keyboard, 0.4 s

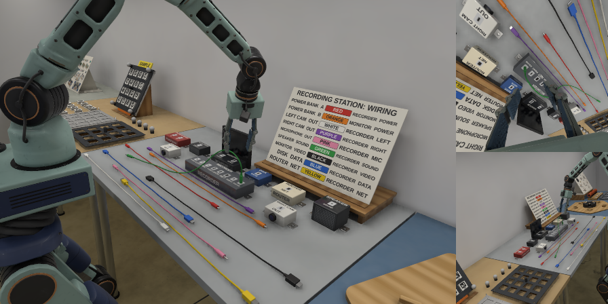R 44 356 956, -7 94 33, -97 1 -23, 60. Base. Camera 533, 1 37 93, 100 -3 0

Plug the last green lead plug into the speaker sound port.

> a63 r1 w41 k13 e23
